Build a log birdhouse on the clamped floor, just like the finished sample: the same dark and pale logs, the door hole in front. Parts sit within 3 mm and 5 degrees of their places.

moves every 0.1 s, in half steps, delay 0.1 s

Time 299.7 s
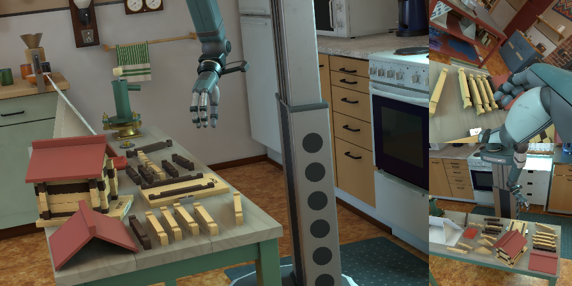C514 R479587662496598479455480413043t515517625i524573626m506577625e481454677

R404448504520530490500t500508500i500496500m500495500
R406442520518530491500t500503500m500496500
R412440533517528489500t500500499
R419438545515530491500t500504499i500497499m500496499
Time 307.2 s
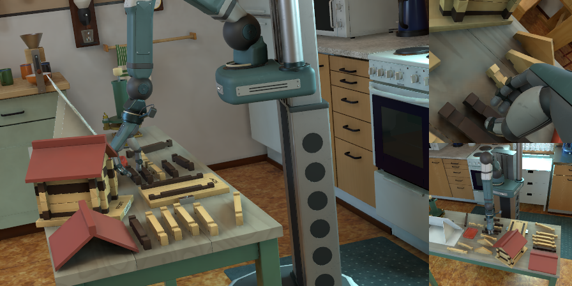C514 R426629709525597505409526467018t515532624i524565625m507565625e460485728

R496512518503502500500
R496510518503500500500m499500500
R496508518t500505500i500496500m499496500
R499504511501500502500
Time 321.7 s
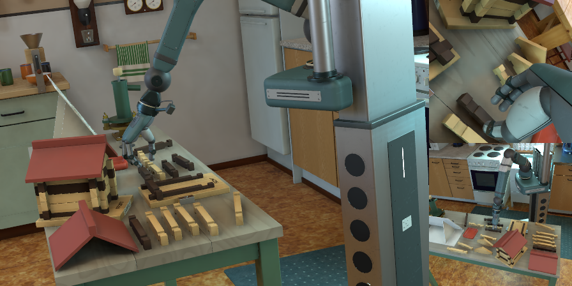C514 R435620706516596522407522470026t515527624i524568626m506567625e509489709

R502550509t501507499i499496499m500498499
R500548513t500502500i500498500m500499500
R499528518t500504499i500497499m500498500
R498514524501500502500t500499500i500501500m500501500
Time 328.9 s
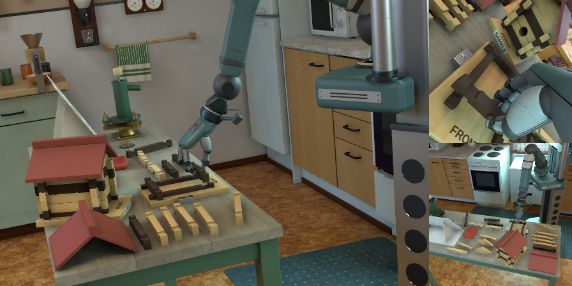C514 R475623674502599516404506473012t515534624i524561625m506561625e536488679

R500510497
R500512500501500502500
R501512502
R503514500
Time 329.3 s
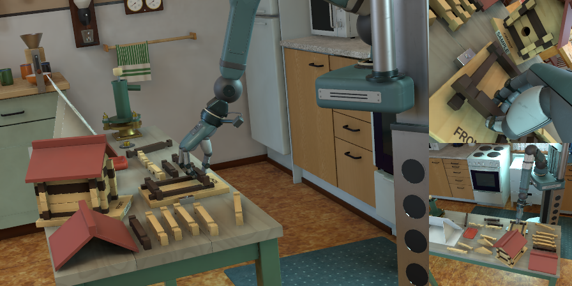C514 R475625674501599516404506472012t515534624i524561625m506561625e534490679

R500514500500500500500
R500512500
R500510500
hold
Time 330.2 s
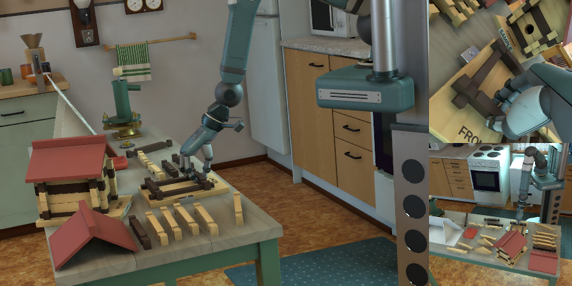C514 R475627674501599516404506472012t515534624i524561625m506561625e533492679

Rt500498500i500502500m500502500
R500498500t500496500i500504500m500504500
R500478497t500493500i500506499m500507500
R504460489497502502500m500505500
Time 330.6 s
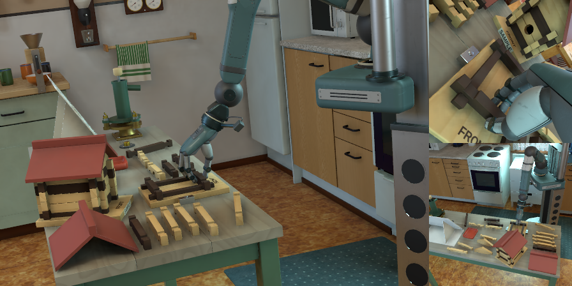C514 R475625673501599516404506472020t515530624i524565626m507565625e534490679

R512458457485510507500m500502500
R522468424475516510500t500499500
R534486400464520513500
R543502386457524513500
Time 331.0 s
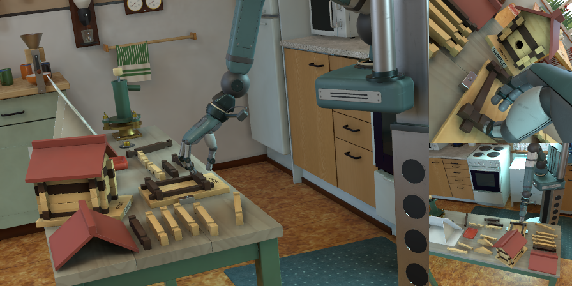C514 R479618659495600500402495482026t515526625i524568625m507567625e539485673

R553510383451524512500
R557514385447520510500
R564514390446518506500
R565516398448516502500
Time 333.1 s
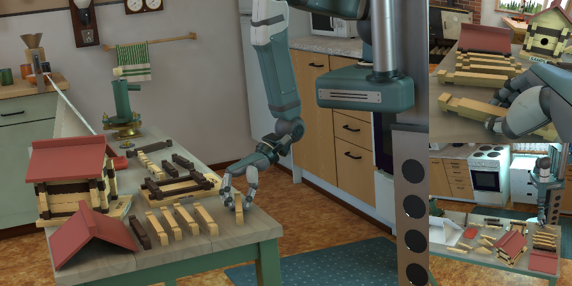C514 R499632622483582445401487512014t515532625i524561626m507561625e532507648

R498498501i499496498
R496480498499500498500i499495498
R489458496499502496500t501510497
R469436486495506491500
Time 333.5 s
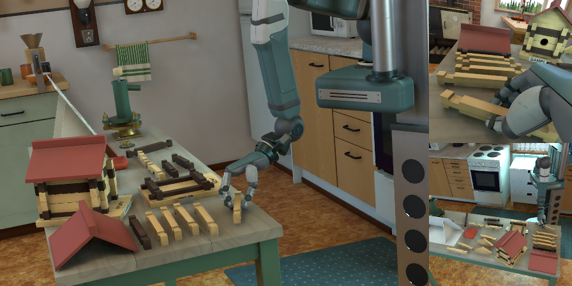C514 R498629621483582445401488512012t515534624i523561625m506561625e535502649

R450424478491512485500
R438424469490514480500
R435430469490514480500
R445442475492512483500
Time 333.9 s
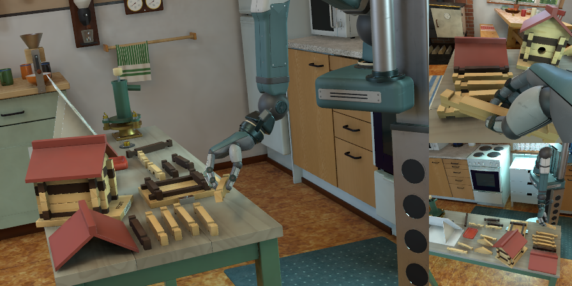C514 R488614616488580441402501521012t515534624i523561625m506561625e543488654

R458454482495510486500
R477474490497506492500
hold
hold
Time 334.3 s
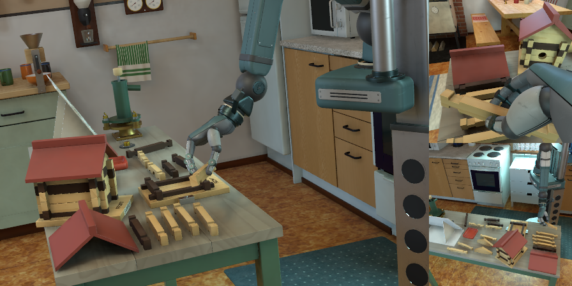C514 R481605612491579439404509527012t515534624i523561625m506561625e546484655

Rt500510497
hold
hold
B500500498
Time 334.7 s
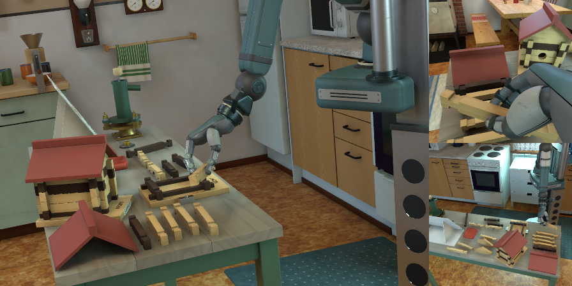C514 R481605612490579439404509527012t515534624i523561625m506561625e546484655

B500500490
B500500479
R498502501 B500500467
R500502503 B500500457
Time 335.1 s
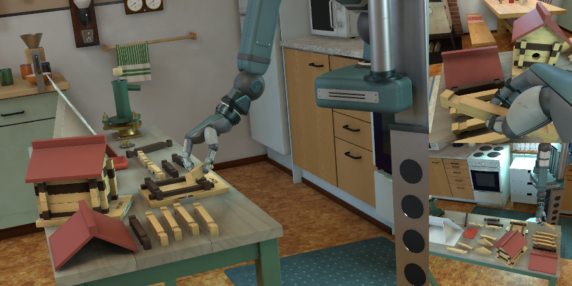C514 R478605620487579440406509532012t515534624i523561625m506561625e545484659

R500502503 B500500447
B500500439
B501500433
B501500427
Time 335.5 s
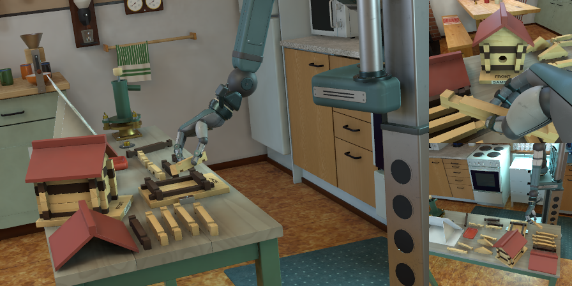C514 R470605644477579443413509548012t515534624i523561625m506561625e544484671

R500500503 B500500422
B500500419
B500500418
B500500420
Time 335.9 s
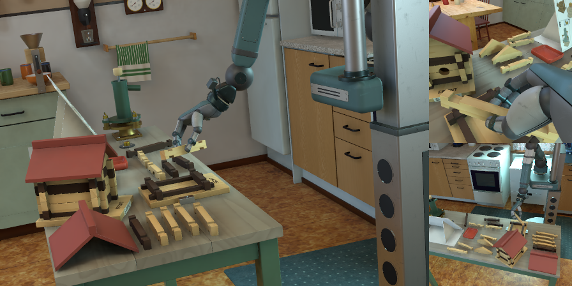C514 R468605678464579450426509567012t515534624i523561625m506561625e545484687

Rt499510497 B500500421
B500500425
B500500430
B500500437
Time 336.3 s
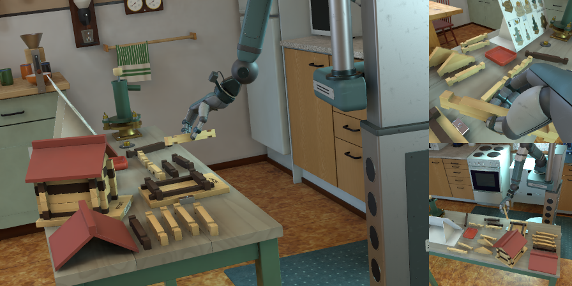C514 R472605710454579459443509582012t514534624i523561625m506561625e550484702

R502502499 B500500444
B500500453
R500502500 B500500463
R500502500 B500500474
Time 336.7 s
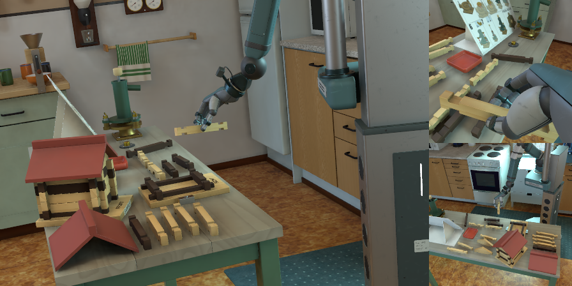C514 R479605730448579466455509589012t514534624i523561625m506561625e555484710

R499502498 B500500485
B498500495
B490500500
B478500501
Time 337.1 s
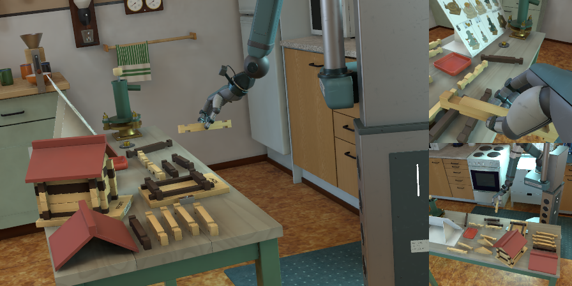C514 R480605732448579467457509590012t514534624i523561625m506561625e556484710

B465500501
B453500501
B444500501
B438500501
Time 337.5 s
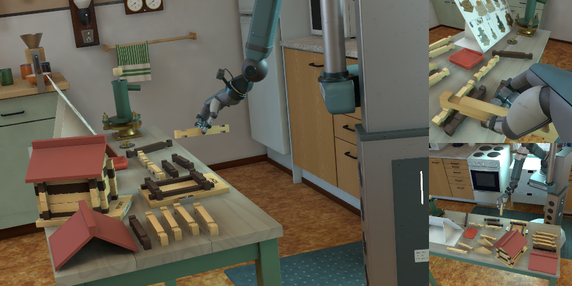C514 R477606712448579467457509590012t514534624i523561625m506561625e554483692

R515496509 B436500501
B437500500
B441500500
B446500501
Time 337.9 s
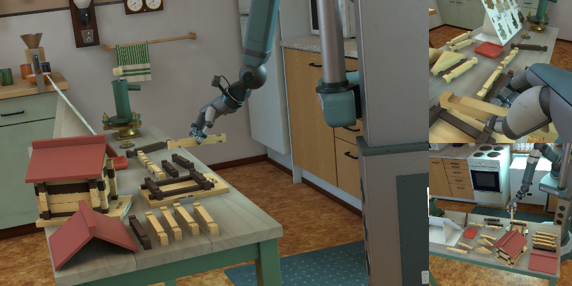C514 R476605684447579468458509590012t514534624i523561625m506561625e554482665

R506504521 B455500501
B467500500
B480500500
hold
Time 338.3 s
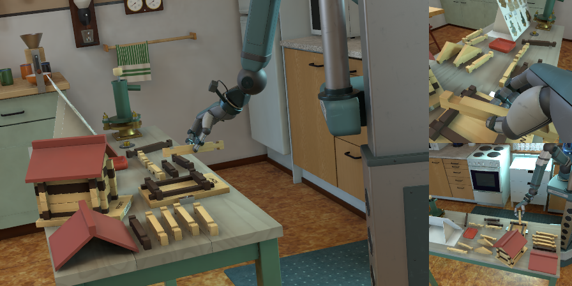C514 R474605668448579468458508590012t514534624i523561625m506561625e552482650

hold
hold
hold
hold
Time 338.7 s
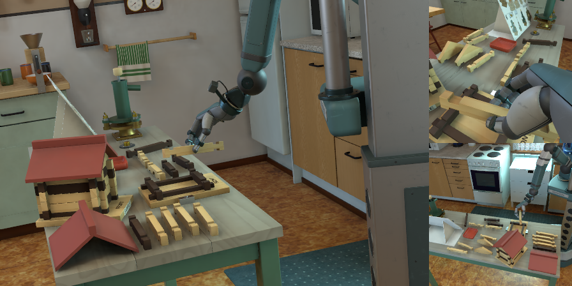C514 R474605668448579468458509590012t514534624i523561625m506561625e552482649

hold
hold
hold
hold
R488510543493506501500
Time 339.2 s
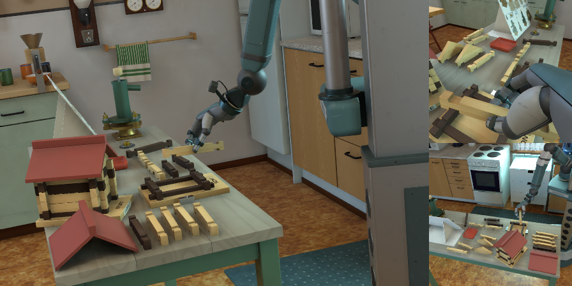C514 R474605668448579468458509590012t514534624i523561625m506561625e552482649

R461522561486514501500
R440534577480520503500
R438542583480520503500
R460546569485516504500
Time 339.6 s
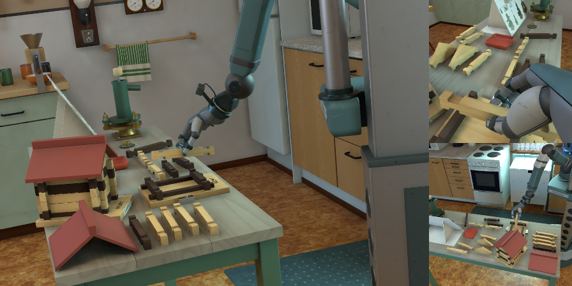C514 R462610676443575466468518593012t514534624i523561625m506561625e545492654

R485544552491508502500
R503528536
R512510529498500501500
hold
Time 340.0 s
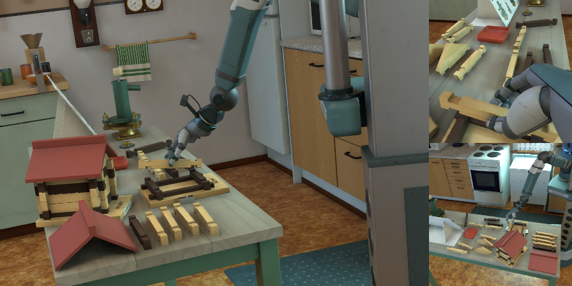C514 R456617681441573466474522594012t514534624i523561625m506561625e542498656

hold
R513504523500500503500
R513508523
R514514522t501510498
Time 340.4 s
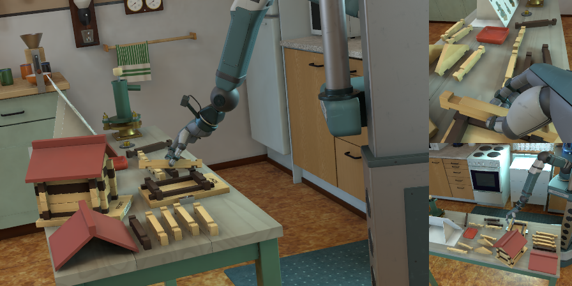C514 R457618681440573467474522594012t514534624i523561625m506561625e542498657

R513518523
R512518521
R512514521
R512514521
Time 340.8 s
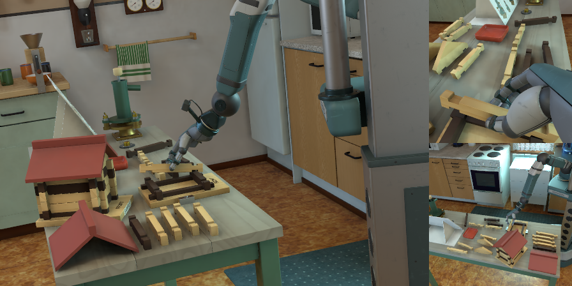C514 R457621682440573467474522594012t514534625i523560625m506561625e540501657

R512514521
R512512521498498501500
R510510520
R510510520
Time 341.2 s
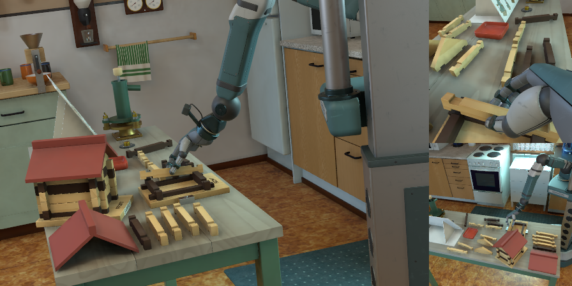C514 R456623681440573467474522594012t515534625i523561625m506560625e539503658

R512510521t500508497i500497499m500496498
Rt500503500i500499500m500499500
Rt500499500i500501500m500501500
Rt500497500i500504500m500503500
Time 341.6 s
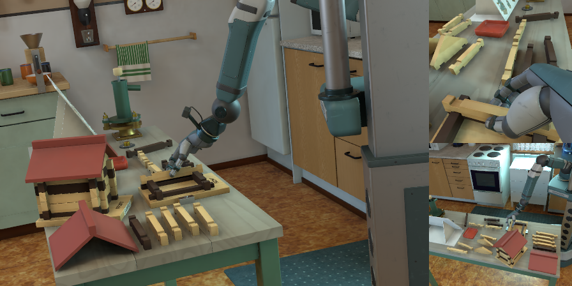C514 R456625681440573466474522594013t514533625i524561625m506561625e539504658

Rt500495500i500505500m500505500
R512502521t500492499i500506500m500507500
Rt501495499i500503500m500504500
Rt501498499
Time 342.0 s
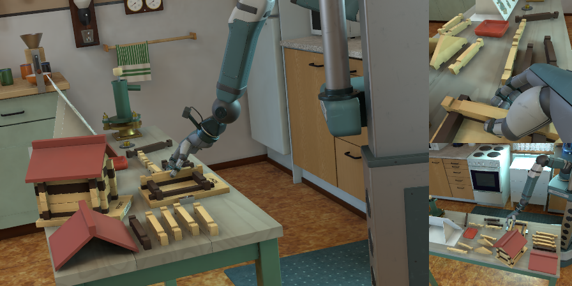C514 R456625681440573466474522594025t514527625i524566625m506567625e539504658

hold
hold
R512500521
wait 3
R514478525
R522456531500498500500
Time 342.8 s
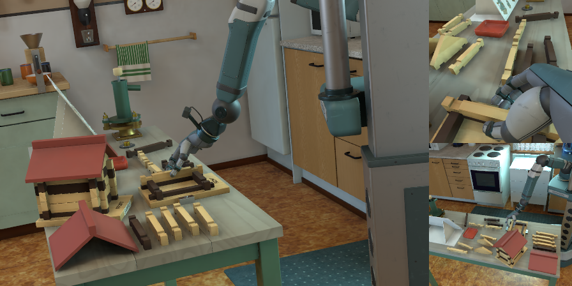C514 R456625681440573466474522594026t515526624i524567625m506568625e540502658

R548446552506496495500
R574450572513492487500
R596456588518490484500
R611464591520488480500
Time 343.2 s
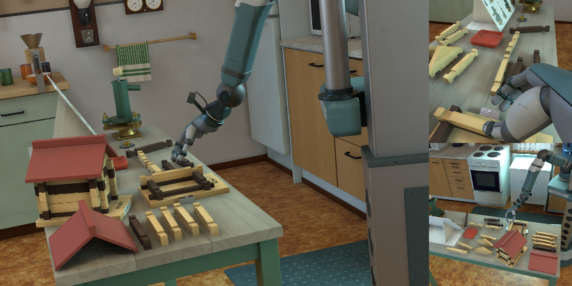C514 R465613689446579471472516595026t515526624i524567625m506568625e549491660

R621468591520486480500
R624470588518486478500
R631470583517486477500
R636470577517486477500
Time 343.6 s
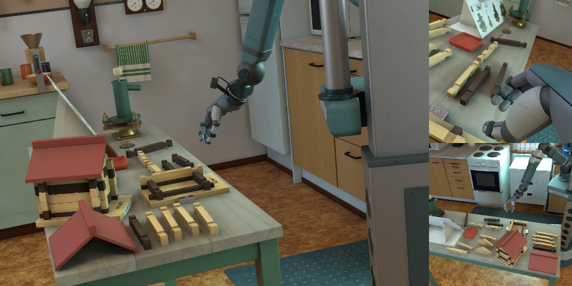C514 R488607703461590480466506594026t515526624i524567625m506568625e562481664

R638472570516484475500
R635474563514484476500
R622476552510486480500
R603482544506490485500
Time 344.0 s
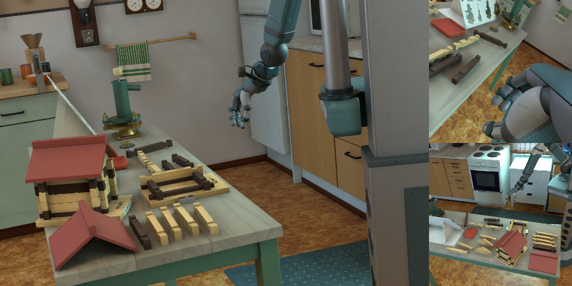C514 R511600712479597489458501591026t515526624i524567625m506568625e574473663

R571492536503492490500
R543500530
hold
hold
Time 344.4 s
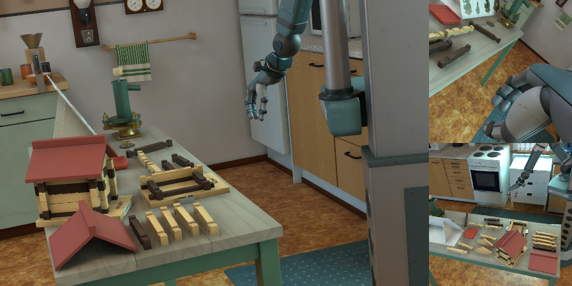C514 R519599714486599491455502589026t515526624i524567625m506568625e577471663

hold
B503500503
B509500509
B516500517
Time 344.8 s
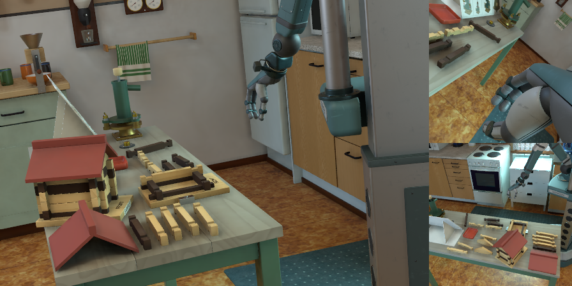C514 R518598714486599491454502589026t515526624i524567625m506568625e577471664

B523500524
R526502523 B529501531
B535501538
B541502543
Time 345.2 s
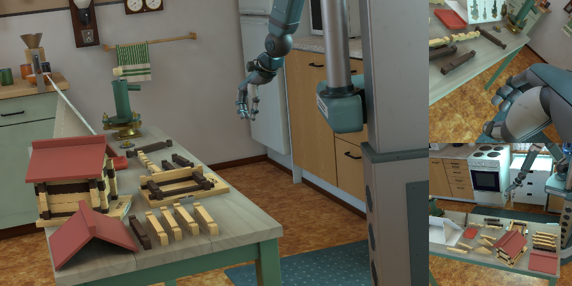C514 R510598718487599490446502584026t515526624i524567625m506568625e573471673

B546502548
B552502553
B557503558
R519502528 B561503564
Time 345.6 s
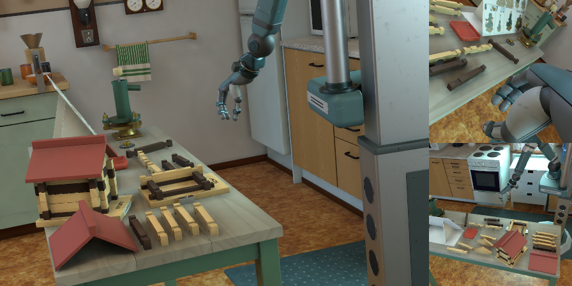C514 R495598724489599488434502575026t515526624i524567625m506568625e564471688

B564504568
B567504571
B570505574
B573505575
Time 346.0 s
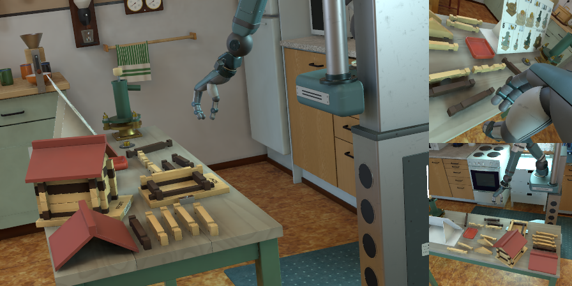C514 R475599729492598485419502559026t515526624i524567625m506568625e547472706

B575505575
B575505576
B575506578
B575506577
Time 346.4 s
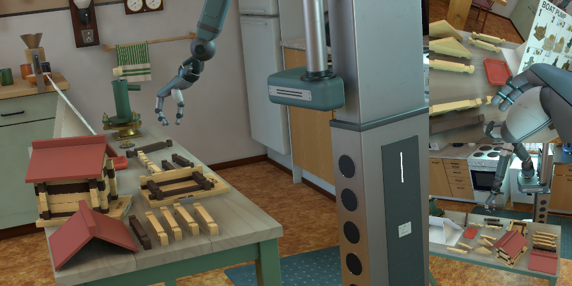C514 R448600728496598483408503539026t515526624i524567625m506568625e527471721

B574506575
B572505573
R511496504 B569505571
B567505569
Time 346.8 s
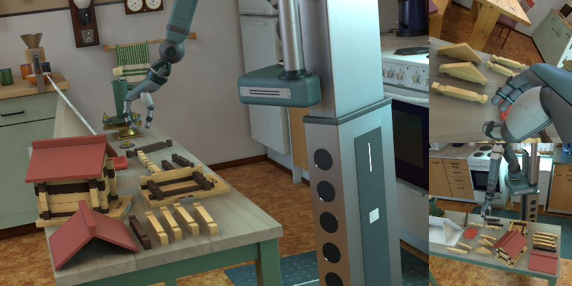C514 R428598721499598482402502518026t515526624i524567625m506568625e506470732

B564505565
B561504560
B556504556
B552503552
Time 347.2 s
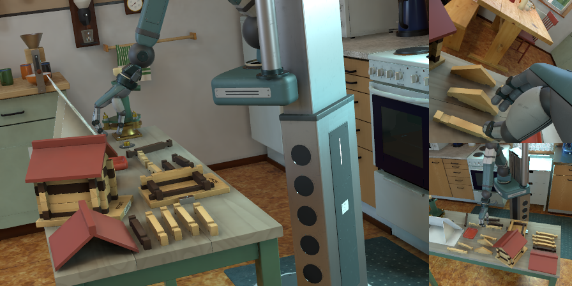C514 R410598711502598482400502499026t515526624i524567625m506568625e485470737

R498502501 B546503545
B541503540
R497508477 B535502535
B528502525
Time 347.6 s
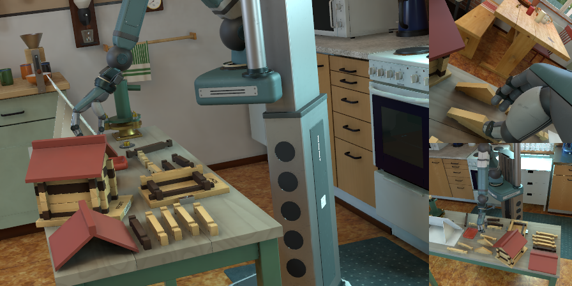C514 R398599703505598483401503485026t515526624i524567625m506568625e468471737

B521502519
B515501512
R506502485 B509501506
hold
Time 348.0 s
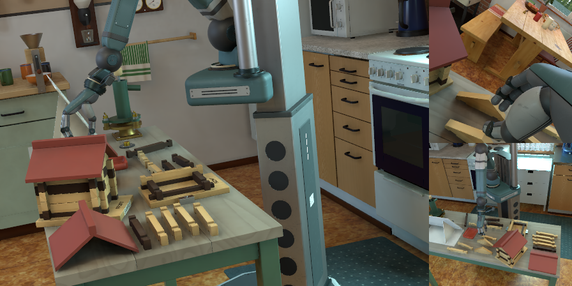C514 R393599701506598483402503481026t515526624i524567625m506568625e462471737

hold
hold
hold
hold
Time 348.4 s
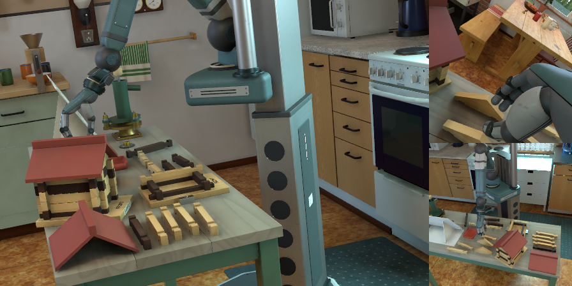C514 R393599702506598483402503481026t515526624i524567625m506568625e462471737

hold
hold
hold
hold
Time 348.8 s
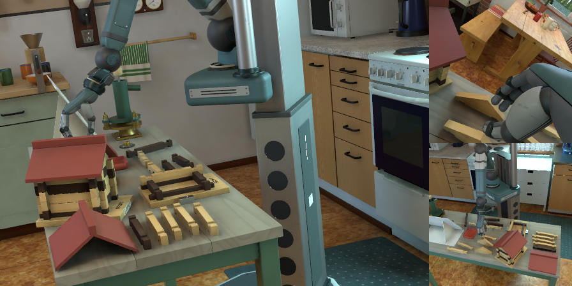C514 R394599701506598483402502481026t515526624i524567625m506568625e462471737

R486510501506496505500
R462522517511492511500
R440534534515488516500
R427542546520486520500
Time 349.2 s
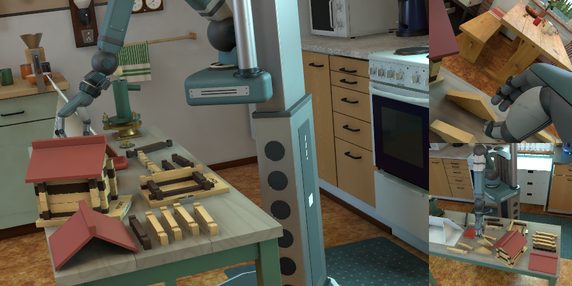C514 R385603707500599490403497476026t515526624i524567625m506568625e456475738

R422544556523486520500
R421544564526486520500
R423544570526486520500
R428544574528488519500
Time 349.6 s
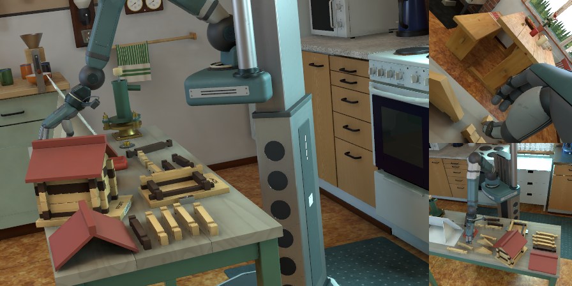C514 R367612722487599506407490464026t515526624i524567625m506568625e444485742

R435542576526488518500
R441538574525490516500
R454530561523492513500
R469522545517494509500
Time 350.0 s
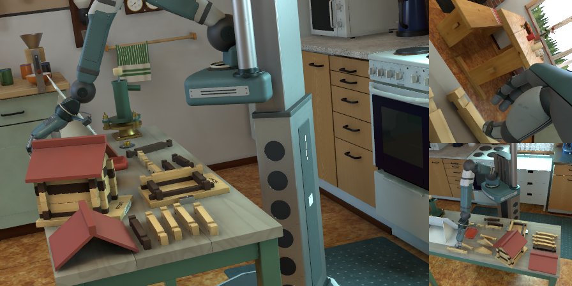C514 R354620738476595522412488455026t515526624i524567625m506568625e435494748

R484512522
hold
R503500498501500502500
hold
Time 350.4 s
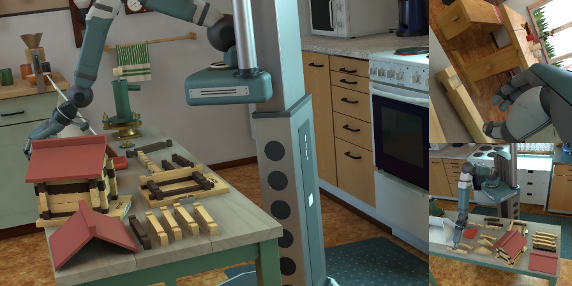C514 R351621742473593525413487453026t515526624i524567625m506568625e434496749

hold
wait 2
R504500489
R505500486
R505500486
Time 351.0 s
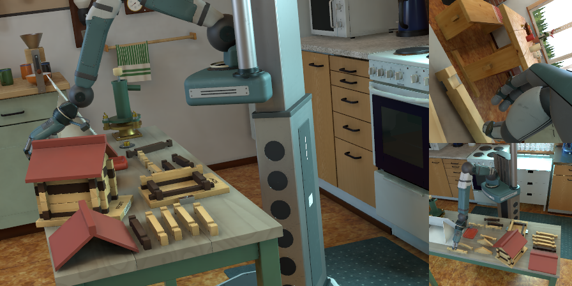C514 R351621741473593525413487453026t515526624i524567625m506568625e434496749

hold
R504500492
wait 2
R504524492
R504548492t500504500i500497500m500495500
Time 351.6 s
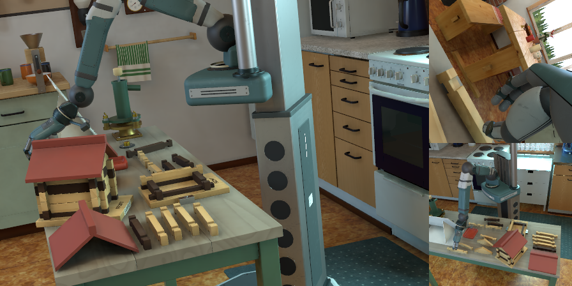C514 R352621741473593525413487453026t515526624i524567625m506568625e433497749

R504554492500502500500
R504544492t500504500i500497500m500495500
R502524493t500503500i500496500m500495500
Rt500503500m500495500
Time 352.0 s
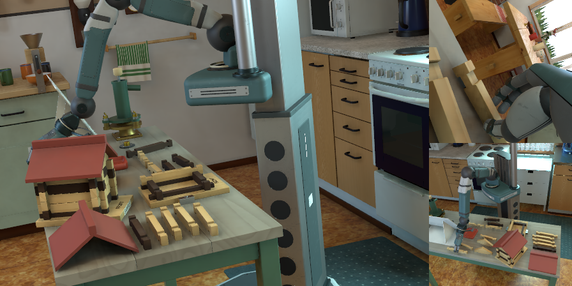C514 R352631741473593525413487453018t515530624i524564625m506562625e429504748

Rt500503500i500496500m500495500
Rt500499500i500496500m500495500
Rt500502499i500499500m500499499
R504502492t500507498i500499499m500498498
